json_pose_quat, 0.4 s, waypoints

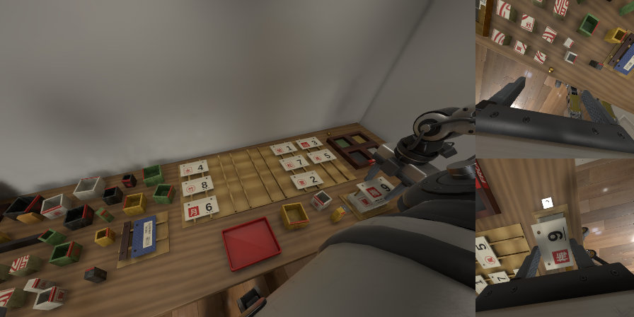R 146 -536 85, 0 0 -100, -97 22 0, 57. L 300 312 154, 0 0 -100, 0 -100 0, 110. Base. Head -31 45. Camera 109 -42 485, 60 -36 -71, -52 -86 0
{"right": {"position": [0.146, -0.536, 0.085], "rotation": [0.000, -0.623, 0.782, 0.001], "gripper": 0.057}, "left": {"position": [0.300, 0.312, 0.154], "rotation": [0.000, 1.000, 0.000, 0.000], "gripper": 0.110}, "base": [0.000, 0.000, 0.000], "head": [-0.542, 0.787]}

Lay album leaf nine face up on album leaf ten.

{"right": {"position": [0.144, -0.538, 0.082], "rotation": [-0.002, -0.623, 0.782, 0.001], "gripper": 0.054}}
